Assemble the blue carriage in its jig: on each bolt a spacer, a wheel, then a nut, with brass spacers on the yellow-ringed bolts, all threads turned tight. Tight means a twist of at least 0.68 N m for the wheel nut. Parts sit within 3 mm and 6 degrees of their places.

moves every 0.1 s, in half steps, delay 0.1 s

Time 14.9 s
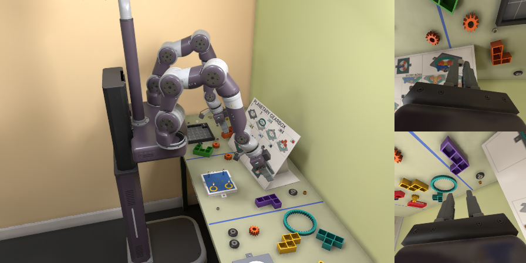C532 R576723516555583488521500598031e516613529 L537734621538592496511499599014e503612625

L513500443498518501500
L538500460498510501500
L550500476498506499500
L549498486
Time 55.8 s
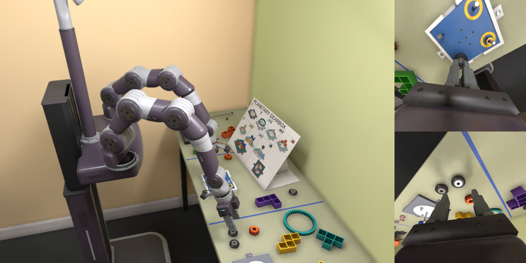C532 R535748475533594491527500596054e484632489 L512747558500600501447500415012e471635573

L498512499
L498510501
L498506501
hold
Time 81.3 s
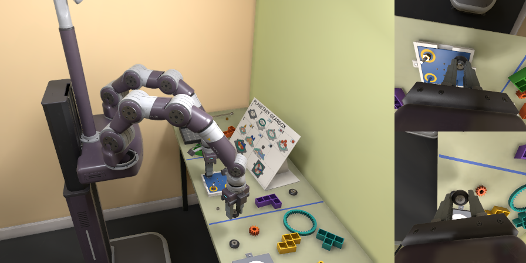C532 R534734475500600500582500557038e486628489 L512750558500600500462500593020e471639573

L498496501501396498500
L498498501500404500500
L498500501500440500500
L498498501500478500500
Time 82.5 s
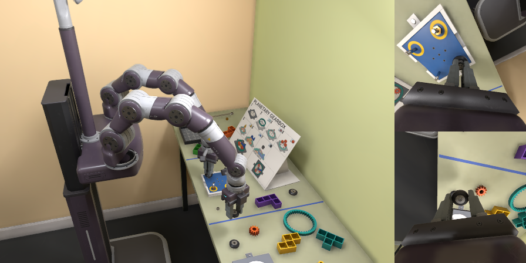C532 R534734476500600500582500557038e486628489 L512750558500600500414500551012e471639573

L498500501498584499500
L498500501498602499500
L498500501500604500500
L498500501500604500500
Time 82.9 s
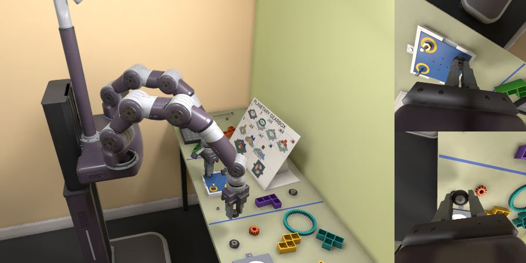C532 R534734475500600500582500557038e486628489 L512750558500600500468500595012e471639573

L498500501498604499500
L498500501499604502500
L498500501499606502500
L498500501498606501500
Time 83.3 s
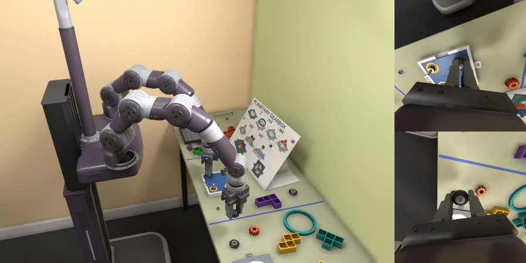C532 R534734475500600500582500557038e486628489 L512750558500600500545500589012e471639573

L498500501498604499500
L498500501500604500500
L498500501499604502500
L498500501498604501500
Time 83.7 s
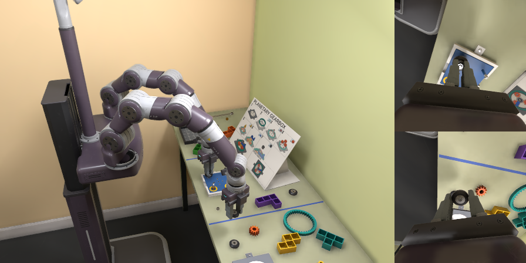C532 R534734475500600500582500557038e486628489 L512750558500600500595500531012e471639573

L498500501498606499500
L498500501500606500500
L498500501500604500500
L499500502499604502500
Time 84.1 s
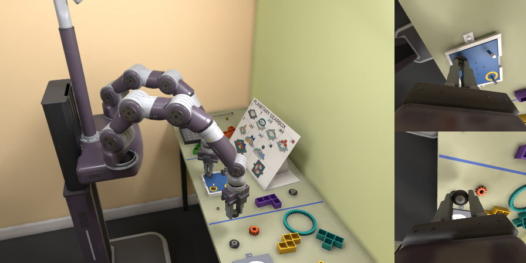C532 R534734475500600500582500557038e486628489 L512750558500600500589500454012e471639573

L499500502499598502500
L498500501500562500500
L498500499
L498498499500506500500
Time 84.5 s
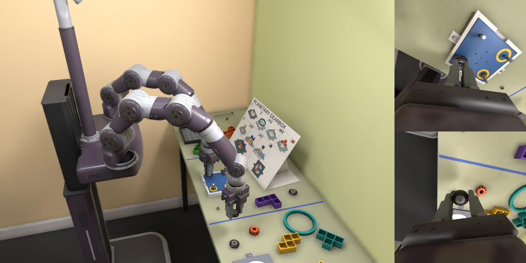C532 R534734476500600500582500557038e486628489 L512750558500600501559500419012e471639573

hold
R497498503 L498498499500504500510
R494498513498494499500 L498498499500504500509
R491496527498486499500
R485496550500472500500 L498488501
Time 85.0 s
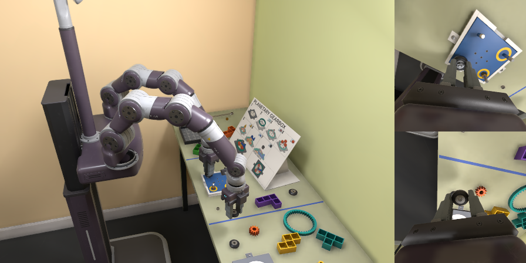C532 R533734477500600500580500560038e485627490 L512750558500600501558501419021e471639573

R478498573500460500500 L497476503498500499500
R474496590500450500500 L497458505498498499500
R469496601502442501500 L497446512500492500508
R469496608502438501500 L497444528501480498500
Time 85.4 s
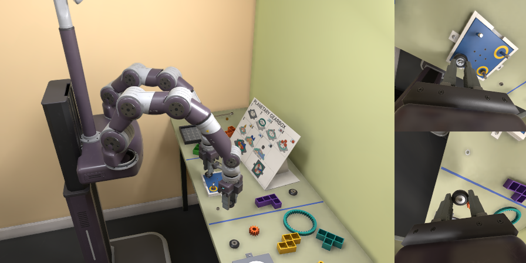C532 R529734494500600499557501582038e483623501 L512744558500600500559500419021e469632574

R469498608502436501500 L493452548499468498500
R469498608502434501500 L491468572497452495500
R469498608502434501500 L490484592498436493500
R470502604500436500500 L489494605498428493500
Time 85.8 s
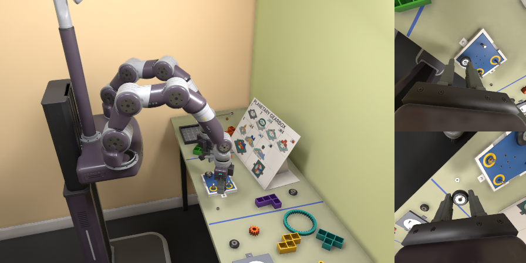C532 R523734517500600500512500599038e480621514 L511735571504600499580496440029e466623584

R472508596502440501500 L488498608496424493500
R477520577502452501500 L488498608496422493500
R483532556502466501500 L488498608498420493500
R489538532502480501500 L489500611498420491500
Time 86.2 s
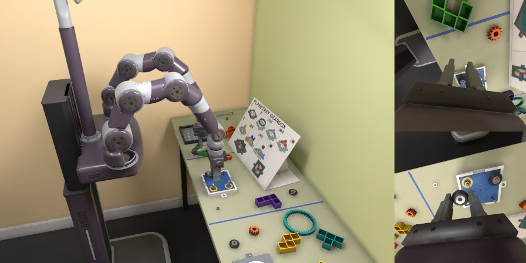C532 R517738536500600499472501596038e480624524 L509735594510600499599490494029e464620598

R494540513 L489500611496420491500
R497528503502498499500 L487498610496420491500
R498514499 L487498610496422491500
R498504499 L487500610496422491500
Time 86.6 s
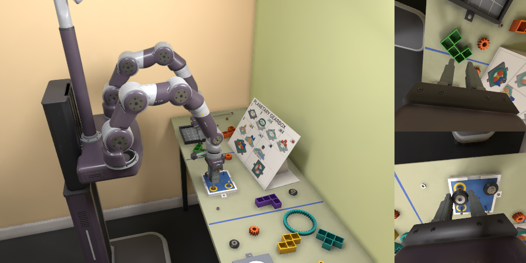C532 R517745539500600500466500594038e482629526 L507735619516599503584485551029e461619611

R498500499 L489500611495422488500
L488498613495422488500
L488498613495422488500
L488498613495424488500
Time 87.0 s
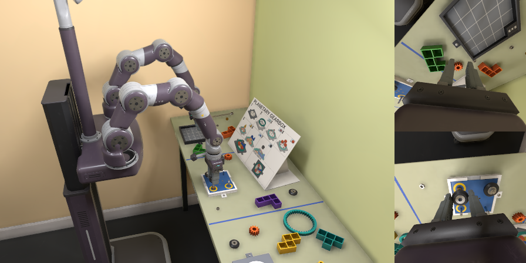C532 R517746539500600500466500594038e482629526 L505735643521597508540484590029e458620624

L488498613495426486500
L488500613495428486500
L488498613495428486500
L488498613496430484500
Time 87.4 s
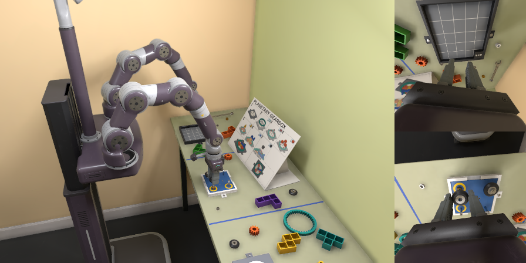C532 R517746539500600500466500594038e482629526 L503735668524596515485488598029e454624636

L489500611496432484500
L489506603496438484500
L488514590498446485500
L492528568499460489500
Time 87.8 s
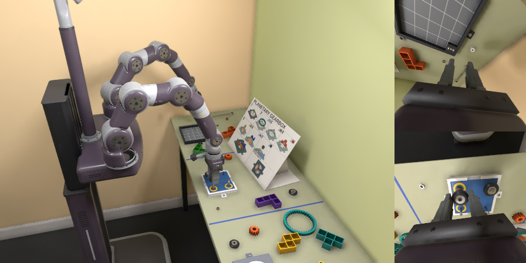C532 R517746539500600500466500594038e482629526 L500736691525594523440496580029e452631646

L494540544500474492500
L496546522501486496500
L498542506
L500530500
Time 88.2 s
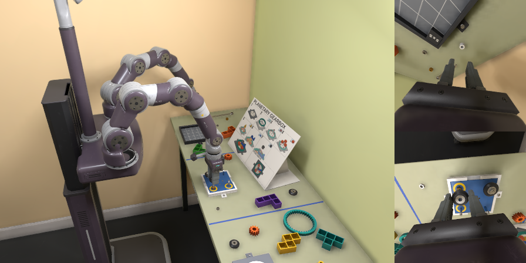C532 R517746539500600500466500594038e482629526 L499745699525593526427500569029e453640650

L499516498
L499504498501500498500
hold
hold
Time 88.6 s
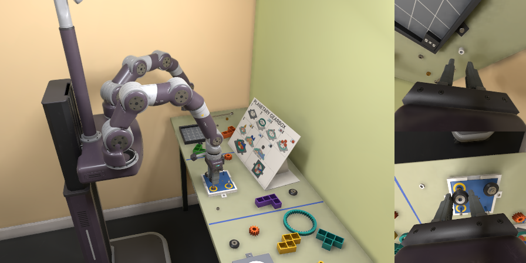C532 R517746539500600500466500594038e482629526 L499748699526593526427500569029e453642651

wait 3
R499500496 L499496496
R500500494 L500496494
hold
hold
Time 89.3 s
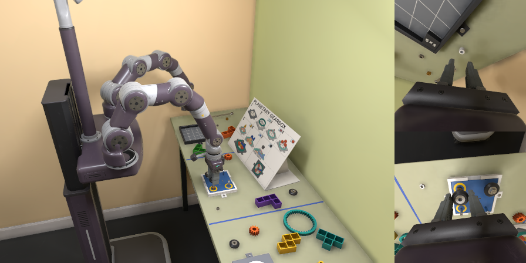C532 R517746539500600500466500594038e482629526 L499748699526593527427500569029e453642650

hold
R499502498
R497508497
R497512497
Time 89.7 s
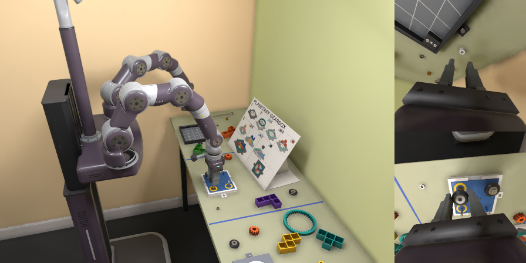C532 R517747538500600500466500594038e482630526 L499748699526593526427500569029e453642650

R499512498
R501508498
R499504498
hold
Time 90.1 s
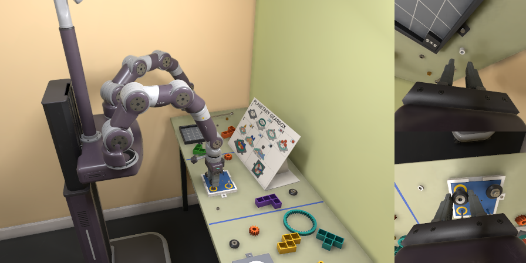C532 R517749538500600500466500594038e483632526 L500748699526593526427500569029e453642650

hold
R498500499
hold
L499500498500500500496
R499504498 L499506498
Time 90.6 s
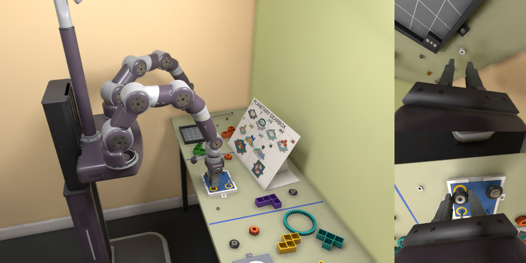C532 R516749539500600500466500594038e483632526 L500748699526593526427500569029e453642650

R499510498 L498514499
R499514498 L498526499
R499518498 L499538498
R499514498 L499536498
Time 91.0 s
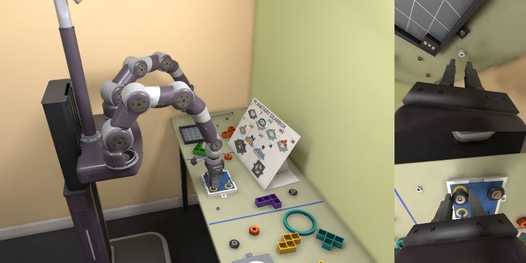C532 R516752539500600500466500594038e484635526 L499753699525593526427500569025e454647651

R499508498500500500510 L499530498
L497518497
R499498498 L496508499502500501487
R499488498 L498500499
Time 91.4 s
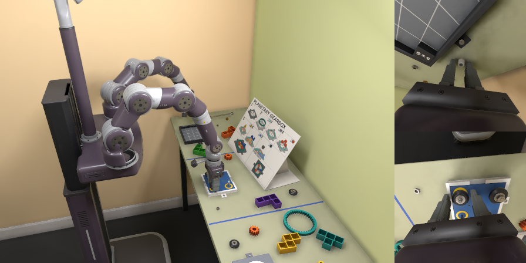C532 R517754538500600500466500594048e485635527 L499759699525593526427500569025e455651652

R499476498 L501496498
R498458499 L499488498
R499442498 L499474498
R495434486500504500500 L499456498
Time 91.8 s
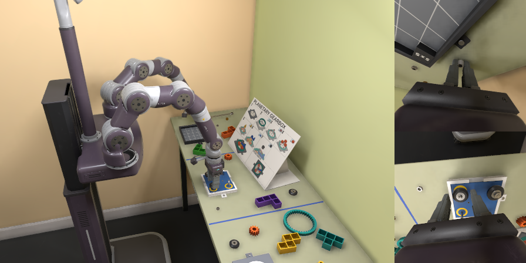C532 R516747539500600500466500594048e482629526 L499758699525593527427500569014e454649651

R491436473500506500500 L499440498
R488452461500508500500 L499426496
R487470457499512502500 L501420490500502500500
R488484460499512502500 L505428474500504500500
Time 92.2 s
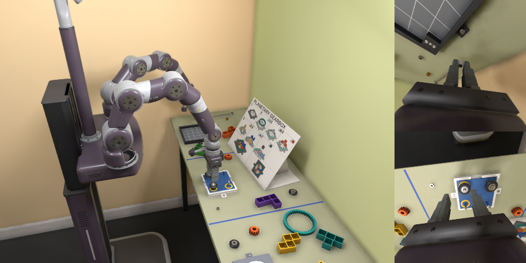C532 R515735532501600500471500596048e477620520 L499745699525593527427500569014e452637649

R490494468500508500500 L509444457500508500500
R494500482 L516466434500512500500
R496500493 L519482412498516499500
L523492400498520499500
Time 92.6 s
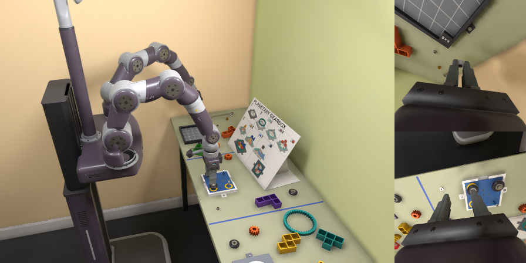C532 R513734527500600500476500597048e476618518 L502735687527593525433500574014e453628641

L524496397499522502500
L525498393499524502500
L525500391498524499500
L525500391498524499500
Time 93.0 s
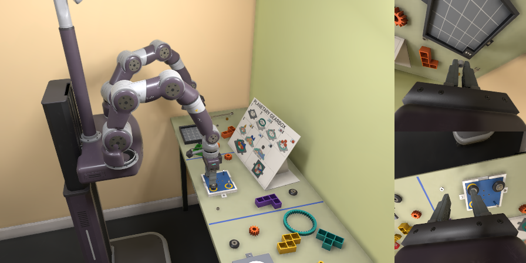C532 R513734527500600500476500597048e476618518 L508734665531593520446500584014e456623630

L525500391500526500500
L526498389500526500500
L526498389498526499500
L526500389498528499500
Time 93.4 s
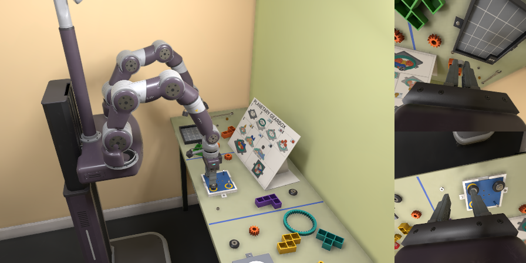C532 R513734527500600500476500597048e476618518 L513734642534593514462500593014e459621619

L526500387500528500500
L526498387500528500500
L526498387500528500500
L526500387500528500500
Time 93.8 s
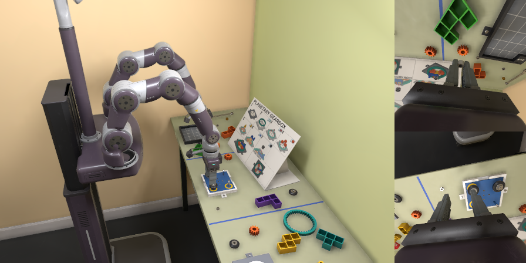C532 R513734527500600500476500597048e476618518 L518734619536593507482500598014e462621607

L525500384498526499500
L524498386498526499500
L524498386498526499500
L524500386500526500500
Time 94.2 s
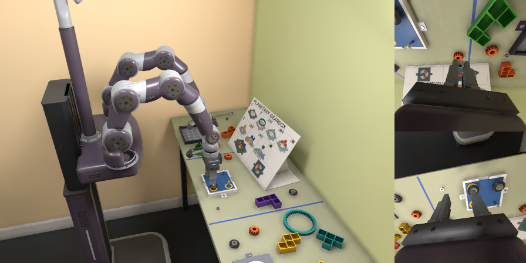C532 R513734527500600500476500597048e476618518 L524734596536593500502500600014e465623595

L526498389501524498500
L522502394499524498500
L520508402498522499500
L517518420498516499500
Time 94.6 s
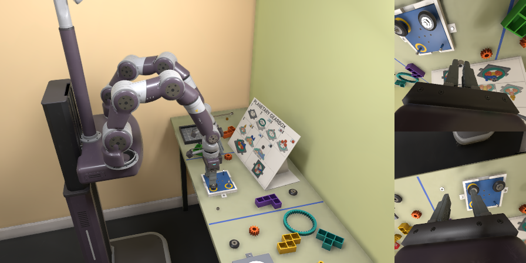C532 R513734527500600500476500597048e476618518 L529735573536593493519499598014e467627584

L512530441498512499500
L505536464498508499500
L502536484
L499526496
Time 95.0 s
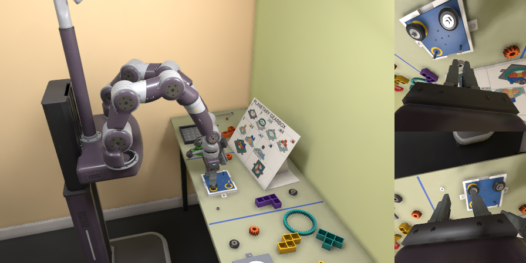C532 R513734527500600500476500597048e476618518 L532741562535593490527500596014e470634579

L498514499
hold
hold
hold
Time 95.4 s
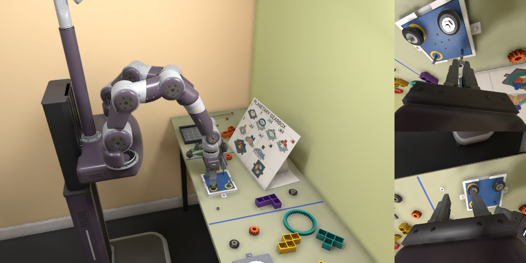C532 R513734527500600500476500597048e476618518 L532744562535593490527500596014e470636579

hold
hold
R499498504 L497500503
hold
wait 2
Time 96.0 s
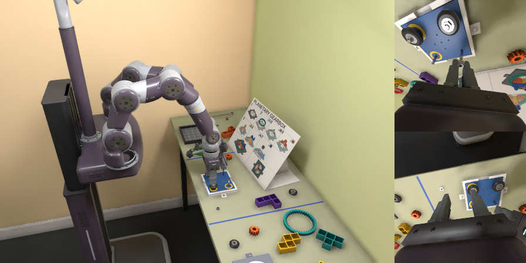C532 R513734527500600500475500597048e476619518 L532745562535593490527500596014e470636579

L498502499
L498508499
L498512501
L498512501
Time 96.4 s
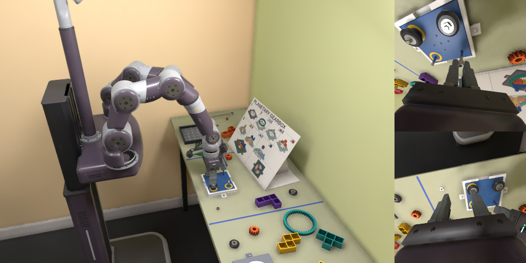C532 R513734527500600500476500597048e476618518 L532747562535593490527500596014e471637579

L498508501
L498504499
L498502499
hold
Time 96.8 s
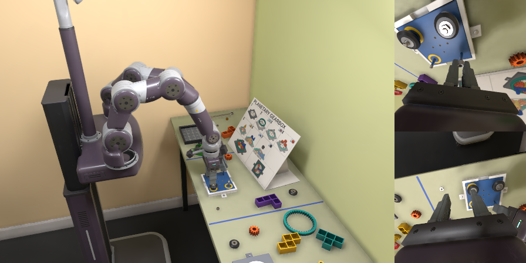C532 R513734527500600500476500597048e476618518 L532748562535593490527500596014e471639579

hold
L498504501
L498510501
L498518501
L498524499
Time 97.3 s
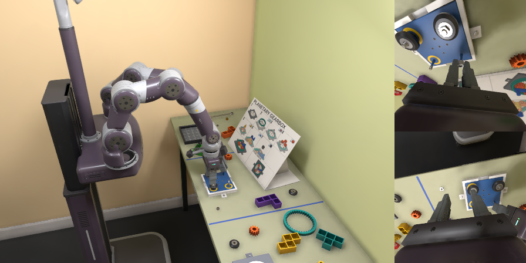C532 R513734527500600500476500597048e476618518 L532750562535593490527500596014e472641579

L498524499
L496520501
L498512501
L498506499501500498510
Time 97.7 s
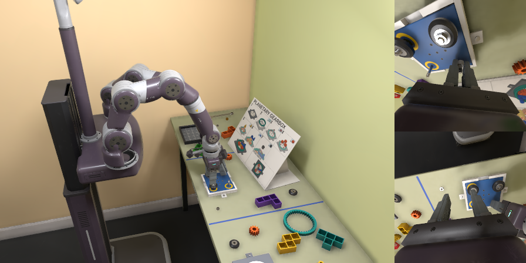C532 R513734527500600500476500597048e476618518 L531755562535593490527500596014e473645578

hold
hold
hold
L499498502
L499488502
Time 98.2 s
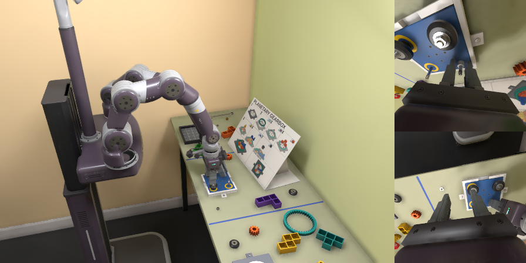C532 R513734527500600500476500597048e476619518 L531756562536593490527500596024e473645578

L498476501
L498458501
L498442501
L493430504
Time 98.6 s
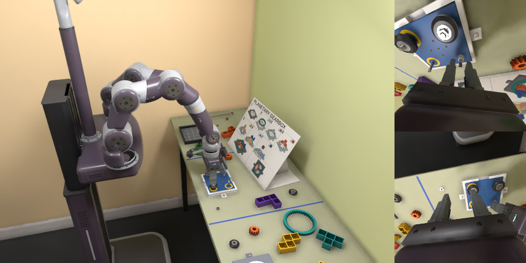C532 R513734527500600500476500597048e476618518 L531747562536593490527500596024e471638579

R498498501498500499505 L483428510
R499498510499498498500 L468442520500498500500
R503498519502496494500 L452460533500496500500
R509498536503492488500 L431478548499494502500
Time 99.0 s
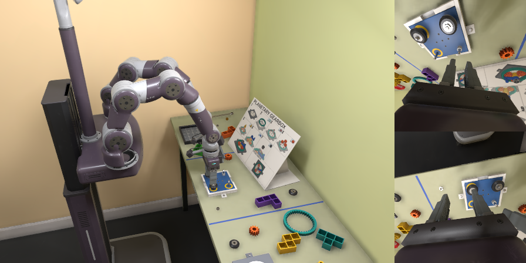C532 R514734529502600500474500597053e476619519 L525735566537593491525500597024e465625582

R513496551504486485500 L419490557499490502500
R518496563507484481500 L411496561500490500500
R522498572508482477500 L411500561500490500500
R524498575511482476500 L419500555499488502500
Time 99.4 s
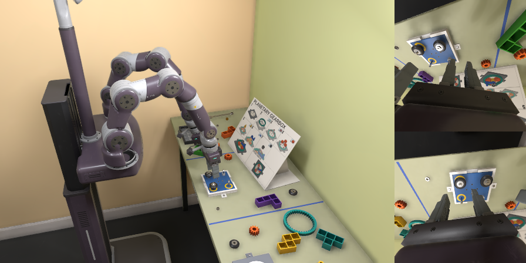C532 R518734542515599505463501593053e474619525 L507734579537593493518500598024e457617588

R524496575511484476500 L431500548501490502500
R519496567510486480500 L451500535501492502500
R516496558510488484500 L467500522
R511498542507492488500 L483500510500498500500
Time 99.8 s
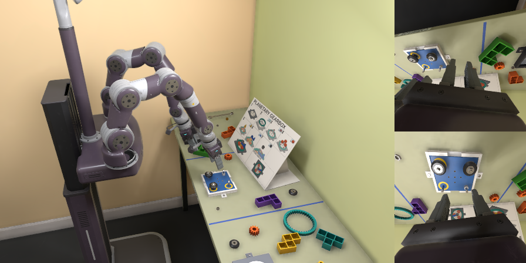C532 R522734557528595515453500589053e472621531 L496734587537593495512500599024e453614592

R507498527505494491500
R501498513503498495500
hold
R498498501
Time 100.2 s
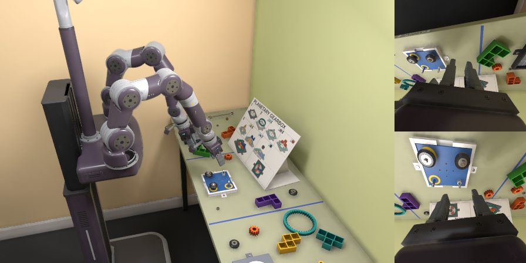C532 R524734561532593518452500587053e472622532 L496734587537593495512500599024e453614592

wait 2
R498498499
hold
R499498498
Le518498494
Le518498494
